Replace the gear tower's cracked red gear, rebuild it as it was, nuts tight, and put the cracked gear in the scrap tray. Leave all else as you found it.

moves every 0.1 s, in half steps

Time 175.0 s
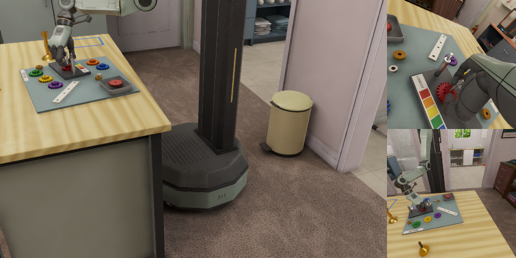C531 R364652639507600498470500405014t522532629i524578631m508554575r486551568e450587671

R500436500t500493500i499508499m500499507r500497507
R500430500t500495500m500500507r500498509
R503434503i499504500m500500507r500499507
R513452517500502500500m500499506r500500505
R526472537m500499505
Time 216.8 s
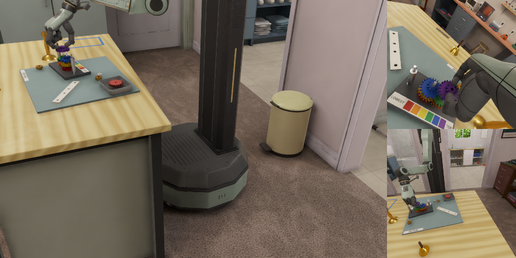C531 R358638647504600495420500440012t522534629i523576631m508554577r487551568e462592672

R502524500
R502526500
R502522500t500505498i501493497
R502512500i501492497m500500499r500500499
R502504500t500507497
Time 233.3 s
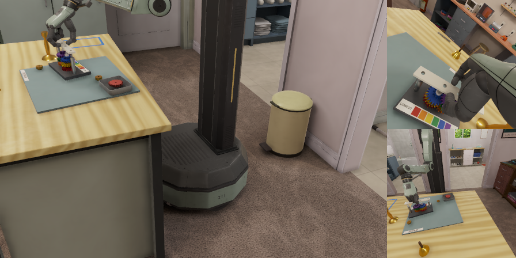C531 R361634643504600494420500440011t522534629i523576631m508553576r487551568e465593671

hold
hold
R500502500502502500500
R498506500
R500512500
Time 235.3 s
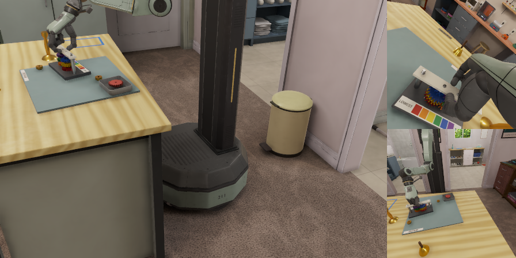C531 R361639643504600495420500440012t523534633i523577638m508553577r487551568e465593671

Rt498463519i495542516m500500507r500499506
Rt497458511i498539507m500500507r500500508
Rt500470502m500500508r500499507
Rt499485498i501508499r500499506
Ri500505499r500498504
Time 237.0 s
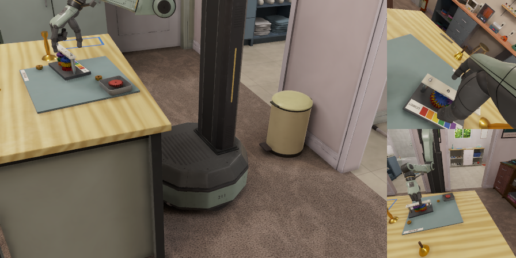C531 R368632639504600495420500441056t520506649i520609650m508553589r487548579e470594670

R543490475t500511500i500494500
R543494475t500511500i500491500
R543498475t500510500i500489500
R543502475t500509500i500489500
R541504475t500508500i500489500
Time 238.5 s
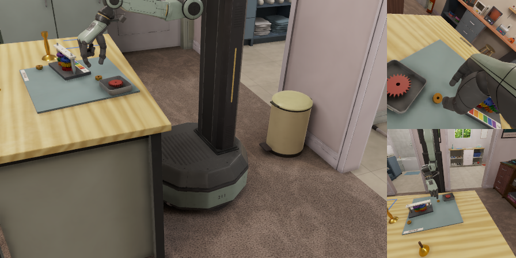C531 R399643620504600495420501440017t520532648i520583649m508552588r487548579e499596674

R509542496t499495501i499502501m500500502r500500501
R504532499m500500501
R502516500
Rt500499500
hold
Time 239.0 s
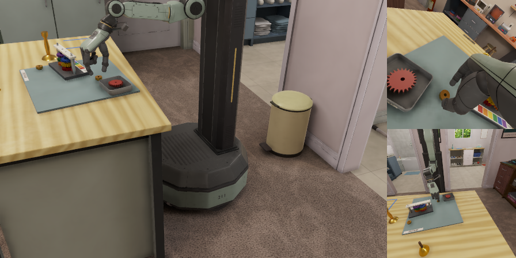C531 R401651620504600495420500440022t519527649i519585650m508552590r487548579e500596674

hold
R500516500
R500530500498500500500
R500530500
R500524500
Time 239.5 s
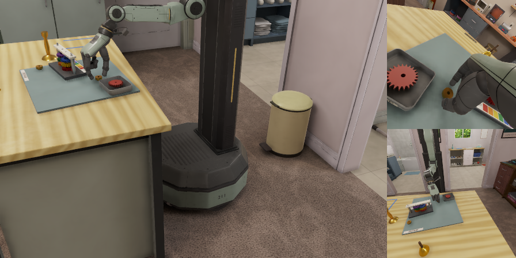C531 R401656619504600494420500440022t519528649i519585650m508552590r487548579e500596674

R502514501
R500504500
hold
R500500500
Rt500502500i500496500
Rt500506500i501493500
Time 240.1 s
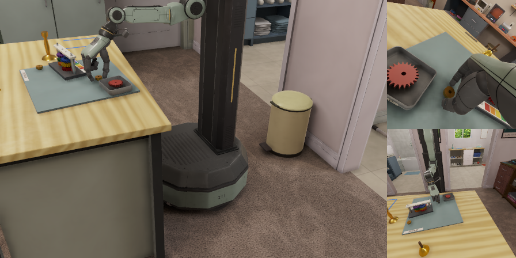C531 R401657619504600494420500440022t519528649i520585650m508552590r487548579e500596674

hold
Rt500505500i501493500
Rt500500499i501493500
Rt500501499i500497499
Rt501506499i501495498m500500499r500500499
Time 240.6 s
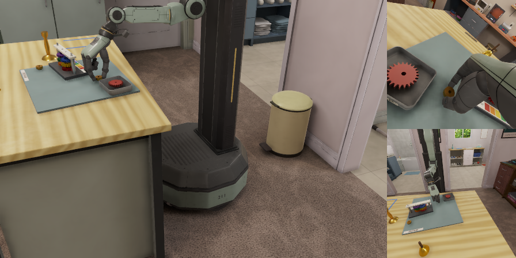C531 R401657619504600494420500440014t519531649i521577651m508552590r487548579e500596674

Rt501511498i501493497m500499496r500500496
Rt501511498i501492498
Rm500500496r500500496
Rm500500496r500500497
Rm500500496r500500497
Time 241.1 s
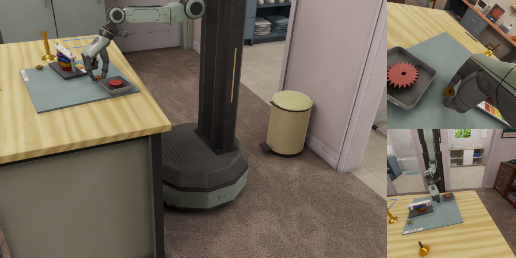C531 R401657619504600494420500440012t520533648i521577650m508552585r487549574e500596674

Rm500500496r500501497
R500498500m500500496r500501497
R500492500
R498480500m500500496r500501497
R494456501500494500500
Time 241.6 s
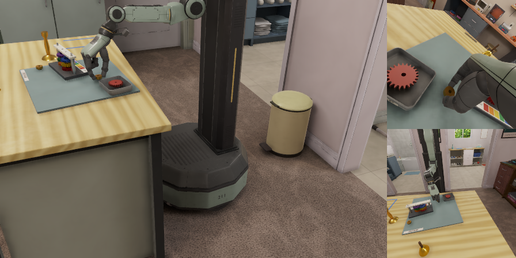C531 R401655620504600494420500440012t520533648i521577650m508552579r487550570e500596674

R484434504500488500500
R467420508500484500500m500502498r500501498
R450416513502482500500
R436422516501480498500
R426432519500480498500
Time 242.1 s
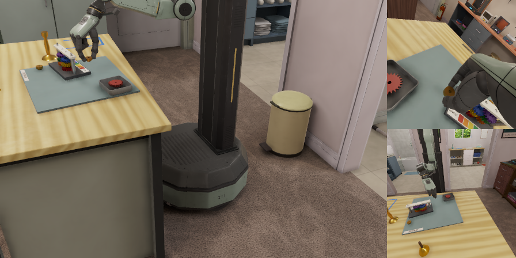C531 R392637622504600495429500430013t520533648i521577650m508554576r487551567e487596670

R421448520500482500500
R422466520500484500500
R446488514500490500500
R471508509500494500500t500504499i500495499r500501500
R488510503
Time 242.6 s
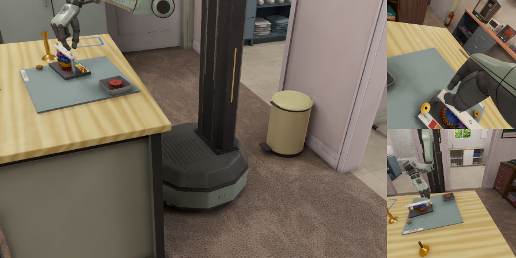C531 R374628627506600496439500420001t520542647i522570648m508554575r487551567e467593668

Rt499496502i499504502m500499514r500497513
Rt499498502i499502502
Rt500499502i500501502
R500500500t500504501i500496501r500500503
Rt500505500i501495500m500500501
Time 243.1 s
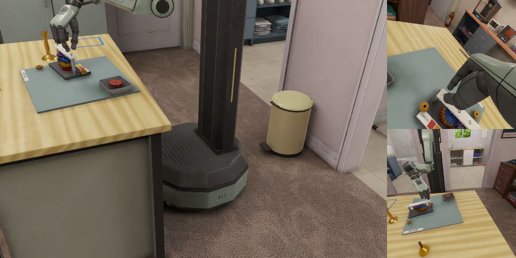C531 R373629627505600496440500420001t520541649i521570651m508553589r487548580e467593668

Rt500505500i501493500
R502500500t500499500i500502499
R508500498503496505500t500494500i499508499
R516498496507494511500t500490500i499512499
R526498496508492516500t500489500i498513500
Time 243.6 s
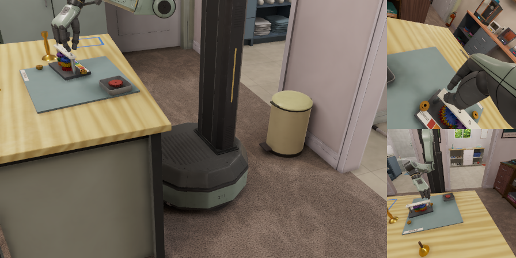C531 R375628626501600498442499419004t520539649i521572650m508553590r487548580e470594668

R533502494511488520500t500489500i498512500
R537508493514486523500t500491500
R538512495515486525500i499505500
R534518497515486525500
R531524498515486525500
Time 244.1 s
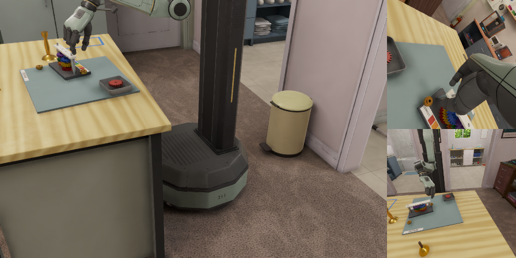C531 R383631626479597510453499412022t519528649i520584650m508553590r487548580e486596670

R525530500515486525500
R517532502515486525500
R509536504515486525500
R505538505515486525500
R501536504515486525500
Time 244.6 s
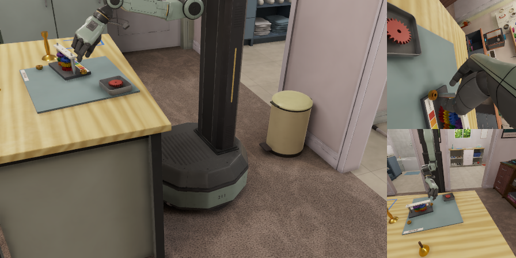C531 R387639626457588518464501407022t519527649i520584650m508553590r487548580e500596674

R499536504515486525500
R497534505512488524500
R497530503511490520500
R497524503510490516500
R497516503507492513500
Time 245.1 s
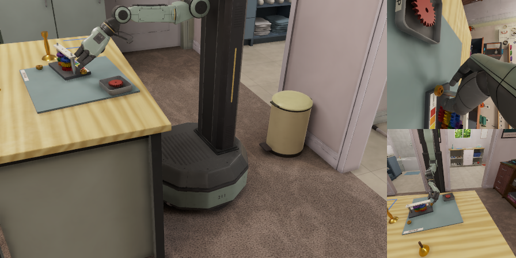C531 R385648628435573522475508403022t519527649i520584650m508553590r487548580e505595677

R499508502
R500502500
hold
hold
R500508500
R500516500
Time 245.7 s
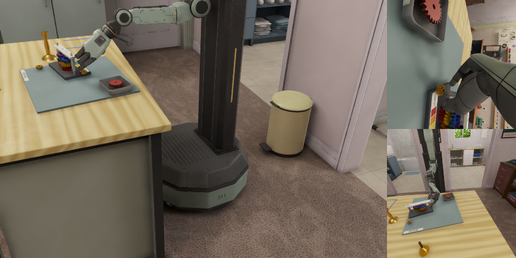C531 R385649628433571522476508403022t519527649i520584650m508553590r487548580e506595677

R500522500
R498522500
R500520500
R500514500
R500510500
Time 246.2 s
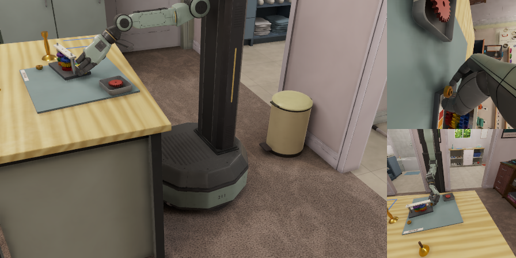C531 R384654628433571522476508403022t519527649i520584650m508553590r487548580e505595677

hold
R500504500
hold
Rt502500500
Rt503500500
Rt502503500i500498500
Rt502505500i501495500
R500500500
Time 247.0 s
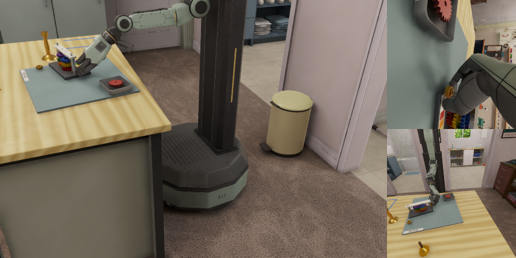C531 R385655628433571523476508403020t518528649i520582650m508553590r487548580e505595677

Rt502505500i501495500
Rt502505500i500495500
hold
Rt502502500i499500500
Rt502504499i501497499m500500499r500500499
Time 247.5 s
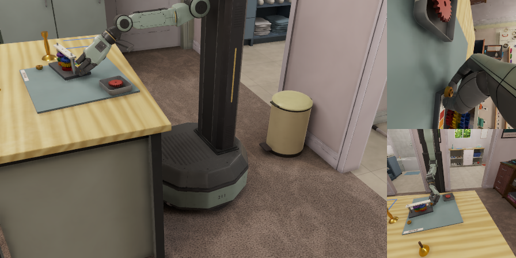C531 R385655628433571523476508403015t518531649i520578650m508553590r487548580e505595677

Rt502508498i501493498m500500496r500500497
Rt502510498i501491498r500500496
Rm500500496
Ri501492498m500500496r500500496
Rm500500496
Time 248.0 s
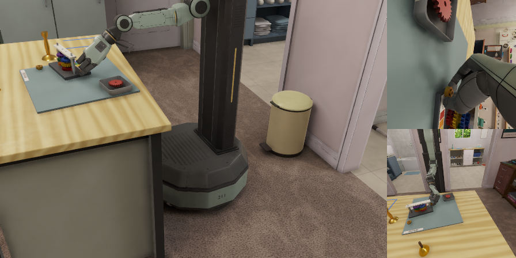C531 R385655628433571523476508403014t518532648i521577650m508553585r487548575e505595677

Rm500500496r500500497
Rm500500496r500501497
hold
Rm500500497r500501497
Rm500500497r500501497
hold
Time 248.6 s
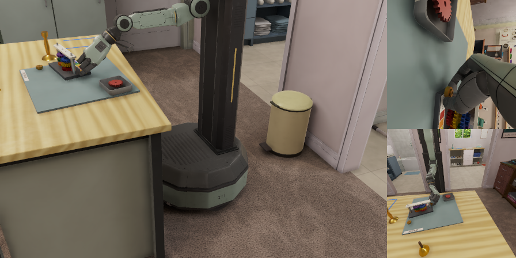C531 R385655628433571522476508403014t518532649i521576650m508553578r487550570e505595677

Rm500501498r500501498
hold
R500498498
R500494498
R498490500t502507499i501495499r500501500
R498488500t501504499i500497499m500499502r500500501
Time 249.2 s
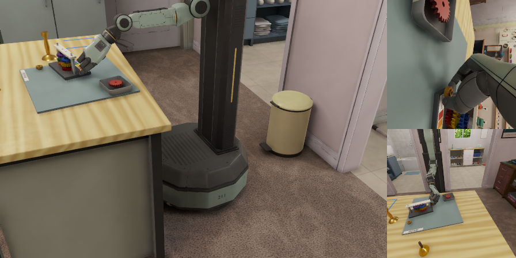C531 R384654628433571522476508403014t519532649i521577650m508554576r487551568e505595677

R500490500m500499503r500500503
R500494500m500499504r500499503
Rt500505499i501495499r500499503
R500498500t500506499i501494499r500500501
Rt500507499i501493499m500500499r500500499
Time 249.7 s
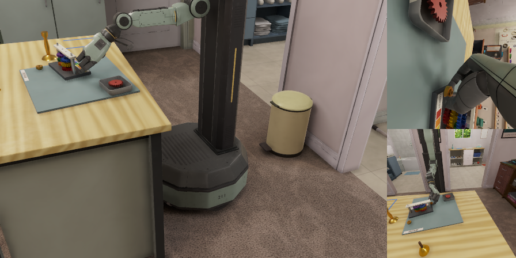C531 R384653628433571522476508403014t519532648i521578650m509553580r487550571e505595677

Rt500508499i501491498m500501498r500501498
R500498500499504494500t500509498m500501497r500501497
R500498500495508487500
R502496500493514479500m500500498
R506494500491516473500t501508498
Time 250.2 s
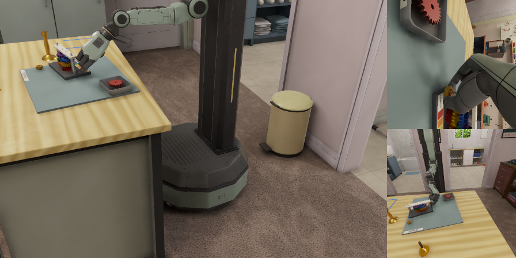C531 R385652628442578524471507405014t518533648i521577650m509554577r487551568e503596676

R511492501489518472500
R515492502486518470500
R521494503486518470500
R526496506487518472500
R527496508487516472500
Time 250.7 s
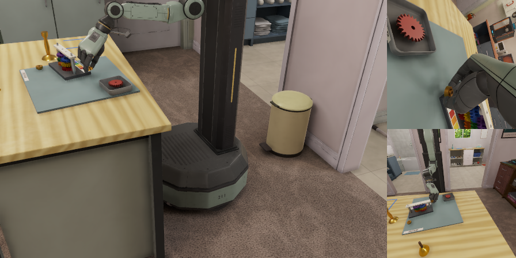C531 R391651629469593521457506410014t518533648i521577650m509554576r487551568e499596674

R529498509485516473500
R530500513483518473500
R530504513483518473500
R526504514483516473500
R524504514481516476500
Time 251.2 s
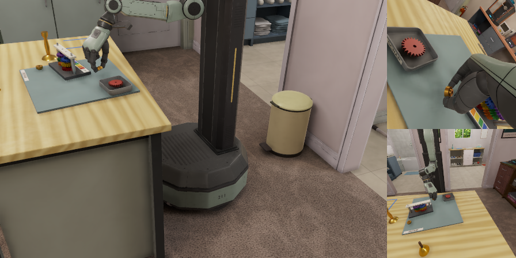C531 R401652631496600508444504417014t518533648i521577650m509554576r487551568e499596673

R522506515481518476500
R520508514481518476500
R514508513480516476500
R509510512478516477500
R507510511478516479500
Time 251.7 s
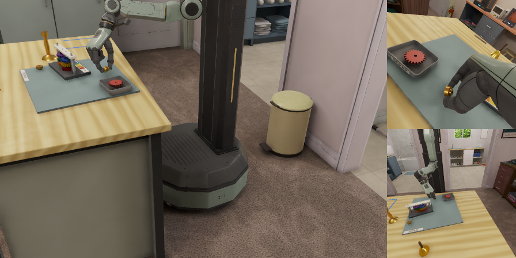C531 R406654634518597487432503427014t518533648i521577650m509554576r487551568e499596672

R504508509478516479500
R502508508478516479500t500505499i501493498
R500506508477516481500t500503500i501496499m500500502r500500501
R498506509477516481500m500500503r500499502
R498506507475516482500m500499504r500499503
